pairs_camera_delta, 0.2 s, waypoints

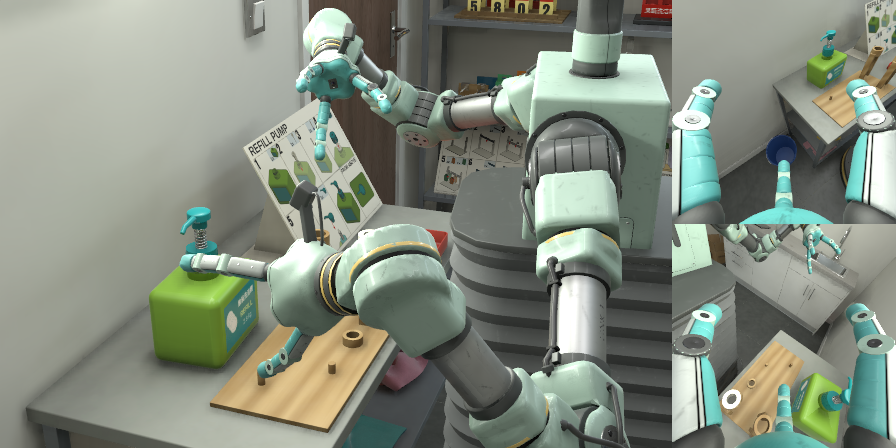R 0 -176 1440, 6 71 -71, -98 17 9, 142, tips 0 -82 147, 71 41 147, -71 41 147. L -85 74 950, -58 12 80, 62 -58 53, 142, tips 0 82 147, 71 -41 147, -71 -41 147. Base. Camera 813, -1 -92 -40

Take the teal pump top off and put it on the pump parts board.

R: position x=+0 y=+0 z=+1 rotation rx=-0.1 ry=+0.0 rz=+0.1 | L: position x=+0 y=-1 z=+0 rotation rx=-0.1 ry=+0.0 rz=+0.1 | base forward=+2 left=+40 turn_left=+0.6
